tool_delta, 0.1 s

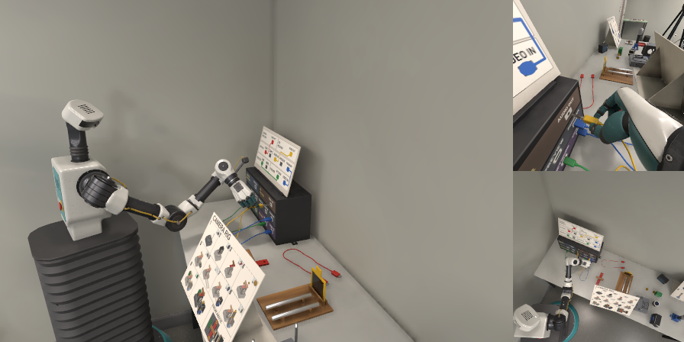R -10 639 1341, 52 84 17, 31 0 -95, 3, tips 17 33 124, 16 57 126, 6 45 63, -10 43 56, -22 42 51. Base. Camera 824, -1 33 94, 100 2 0

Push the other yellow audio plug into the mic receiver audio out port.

R506500505501500500497t500512496i502487495m500499500r500500500l501499500 B500500500
